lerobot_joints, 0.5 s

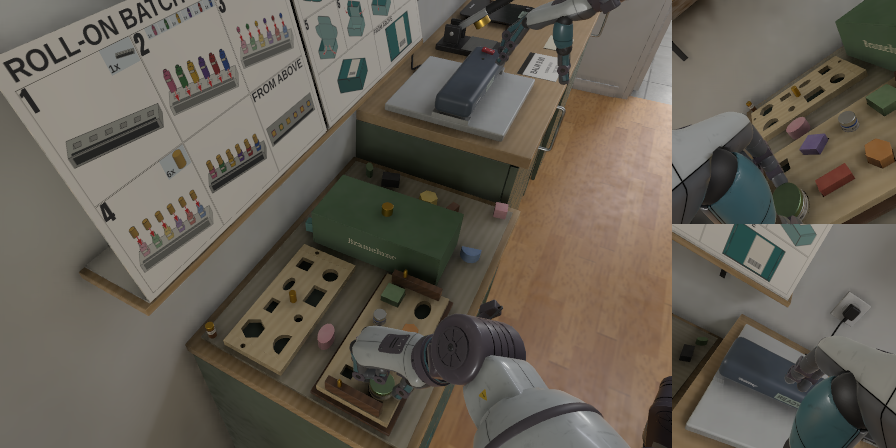R joints 94 74 -94 121 45 -56 63, 632 -346 283, 4 0 -100, 100 -2 4, 119, tips 21 -14 152, 30 130 154, 6 130 155. L joints 10 57 -24 117 15 -59 56, 536 374 59, 3 3 -100, -99 -17 -3, 22, tips 22 -27 153, 23 -83 154, 9 -56 78. Torso joints 534. Camera 357 695 783, 45 -55 -70, -79 -62 -2
{"right_j1.pos": 93.5, "right_j2.pos": 74.4, "right_j3.pos": -94.4, "right_j4.pos": 121.2, "right_j5.pos": 44.8, "right_j6.pos": -56.0, "right_j7.pos": 62.8, "right_grip.pos": 100, "right_thumb_x.pos": 21.3, "right_thumb_y.pos": -13.6, "right_thumb_z.pos": 151.9, "right_index_x.pos": 29.9, "right_index_y.pos": 129.6, "right_index_z.pos": 153.6, "right_middle_x.pos": 5.8, "right_middle_y.pos": 130.3, "right_middle_z.pos": 154.5, "left_j1.pos": 10.0, "left_j2.pos": 56.8, "left_j3.pos": -23.9, "left_j4.pos": 117.5, "left_j5.pos": 15.1, "left_j6.pos": -59.3, "left_j7.pos": 55.8, "left_grip.pos": 18, "left_thumb_x.pos": 22.4, "left_thumb_y.pos": -27.5, "left_thumb_z.pos": 153.3, "left_index_x.pos": 22.7, "left_index_y.pos": -83.4, "left_index_z.pos": 154.4, "left_middle_x.pos": 8.9, "left_middle_y.pos": -56.2, "left_middle_z.pos": 78.4, "t1.pos": 534.4}

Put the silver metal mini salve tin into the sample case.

{"right_j1.pos": 93.5, "right_j2.pos": 74.4, "right_j3.pos": -94.4, "right_j4.pos": 121.2, "right_j5.pos": 44.8, "right_j6.pos": -56.0, "right_j7.pos": 62.8, "right_grip.pos": 100, "right_thumb_x.pos": 21.2, "right_thumb_y.pos": -13.5, "right_thumb_z.pos": 151.9, "right_index_x.pos": 30.0, "right_index_y.pos": 129.5, "right_index_z.pos": 153.6, "right_middle_x.pos": 5.7, "right_middle_y.pos": 130.2, "right_middle_z.pos": 154.5, "left_j1.pos": 9.9, "left_j2.pos": 56.5, "left_j3.pos": -24.0, "left_j4.pos": 117.1, "left_j5.pos": 14.7, "left_j6.pos": -58.9, "left_j7.pos": 55.9, "left_grip.pos": 6, "left_thumb_x.pos": 21.4, "left_thumb_y.pos": -36.7, "left_thumb_z.pos": 151.3, "left_index_x.pos": 23.6, "left_index_y.pos": -75.5, "left_index_z.pos": 152.5, "left_middle_x.pos": 9.0, "left_middle_y.pos": -55.7, "left_middle_z.pos": 78.7, "t1.pos": 534.4}
